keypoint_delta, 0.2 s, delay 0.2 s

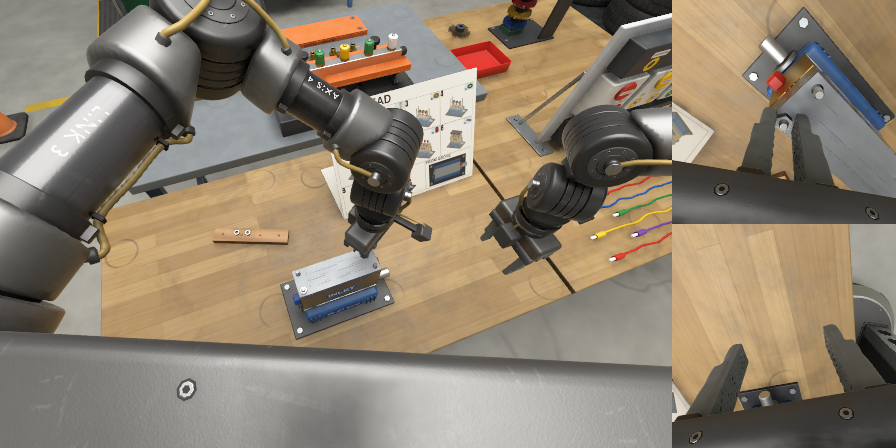R 327 578 265, -1 100 0, 35 1 -94, 68. L 66 586 279, 0 100 0, -62 0 -78, 16. Base. Head 3 60. Camera 762, 0 87 50, 100 0 0

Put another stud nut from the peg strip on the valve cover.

R499500500 L500496500494501492507501510 B500500500
